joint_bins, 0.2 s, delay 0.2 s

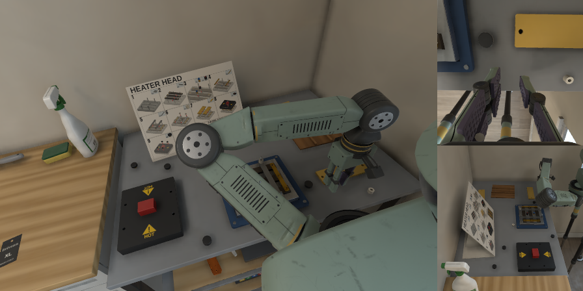R joints -41 110 60 139 54 93 76, 435 -158 931, 0 1 -100, 0 -100 -1, 28. Torso joints 579. Base. Camera 160 205 1459, 71 -10 -69, -25 -96 -11

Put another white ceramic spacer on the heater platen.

160 124 141 117 140 128 111 59 128 128 128 128
